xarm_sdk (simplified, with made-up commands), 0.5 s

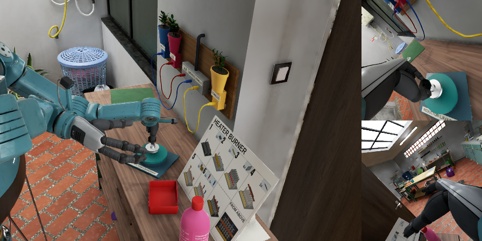R 508 -107 449, 92 30 -25, 31 -95 -3, 96, tips 15 -12 123, 21 106 124, 4 106 125. L 539 340 121, 0 0 -100, 14 -99 0, 15, tips 16 -25 124, 16 -66 125, 6 -45 63. Base. Camera 559 -697 877, 7 84 -54, 100 -6 5
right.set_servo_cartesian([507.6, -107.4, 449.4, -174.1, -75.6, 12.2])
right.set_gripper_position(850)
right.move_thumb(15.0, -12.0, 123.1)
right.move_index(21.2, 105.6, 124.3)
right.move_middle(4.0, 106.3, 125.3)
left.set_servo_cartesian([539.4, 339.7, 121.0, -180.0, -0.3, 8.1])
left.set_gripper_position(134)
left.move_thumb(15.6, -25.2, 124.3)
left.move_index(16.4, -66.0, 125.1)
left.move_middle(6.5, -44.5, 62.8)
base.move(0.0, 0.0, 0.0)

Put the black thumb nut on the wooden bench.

left.set_servo_cartesian([509.0, 271.9, 109.7, -180.0, -0.4, -9.7])
left.set_gripper_position(0)
left.move_thumb(18.6, -46.2, 118.3)
left.move_index(18.7, -46.2, 118.3)
left.move_middle(6.5, -45.5, 62.8)
